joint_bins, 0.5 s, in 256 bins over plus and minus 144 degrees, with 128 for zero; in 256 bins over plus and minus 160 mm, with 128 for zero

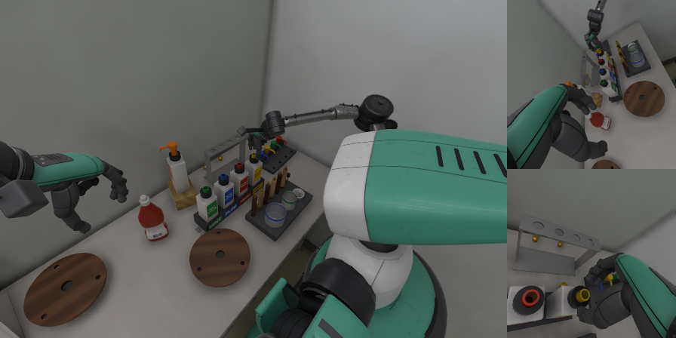R joints 128 52 -111 113 68 -84 92, 542 -215 214, 2 0 -100, 86 -51 1, 42, tips 15 18 125, 24 75 126, 6 75 126, -10 40 66, -22 40 58. L joints 146 66 -97 80 133 -103 -40, 430 328 463, 0 0 -100, -35 94 0, 53, tips 16 -13 125, 24 -81 126, 7 -81 126, -10 -40 66, -21 -39 60. Torso joints 209. Base. Camera 97 348 800, 45 -57 -69, -74 -67 7

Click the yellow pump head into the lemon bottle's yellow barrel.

130 135 129 125 131 136 107 113 128 128 128 128 128 128 128 128 128 128 128 128 128 127 129 128 128 128 128 128 128 128 143 128 128 128 128 128 128 128 128 128 128 128 128 128 128 128 128 128 128 128
